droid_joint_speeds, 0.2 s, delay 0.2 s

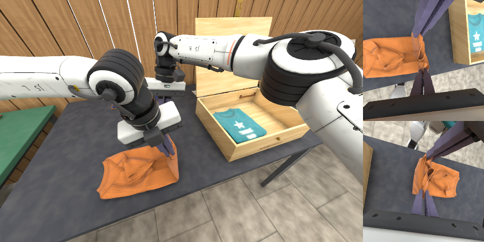R joints 107 -9 -110 44 -47 90 28, 492 74 964, -23 13 -96, -33 92 21, 8. L joints 105 32 -89 123 -84 79 -69, 369 38 965, 17 -20 -96, 31 -92 25, 4. Torso joints 310. Base. Head 0 42. Camera 153 0 1286, 74 0 -67, 0 -100 0

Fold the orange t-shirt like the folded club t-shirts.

[0.00, -0.02, 0.00, -0.01, 0.00, 0.00, 0.01, 0.94, 0.00, 0.04, 0.01, 0.03, 0.00, 0.00, 0.00, 0.98, 0.000, 0.000, 0.000, 0.00, 0.00, 0.00]
